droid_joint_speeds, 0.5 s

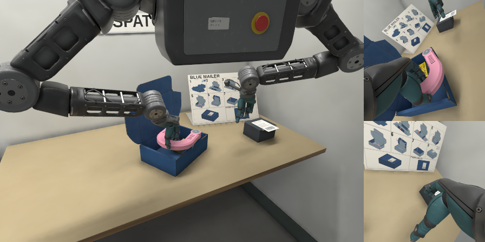R joints -7 63 -58 139 -5 -90 120, 234 -245 155, -6 14 -99, 69 -71 -14, 96, tips 15 -12 123, 24 106 124, 6 106 125, -10 41 66. L joints -17 57 -67 136 -26 -51 52, 143 106 127, 0 2 -100, -78 62 1, 34, tips 15 -22 124, 21 -72 125, 5 -71 126, -13 -78 122. Torso joints 533. Base. Camera -581 265 577, 87 -24 -43, -27 -96 0

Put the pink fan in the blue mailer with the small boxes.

[0.00, 0.01, 0.00, 0.00, 0.00, 0.00, 0.00, 0.00, 0.000, 0.000, 0.000, 0.000, 0.000, 0.000, 0.000, 0.000, 0.000, 0.000, 0.000, 0.000, 0.46, -0.07, -0.05, -0.43, 0.61, 0.43, -0.44, 0.80, 0.000, 0.000, 0.000, 0.000, 0.000, 0.000, 0.000, 0.000, 0.000, 0.000, 0.000, 0.000, 0.001, 0.000, 0.000, 0.000]
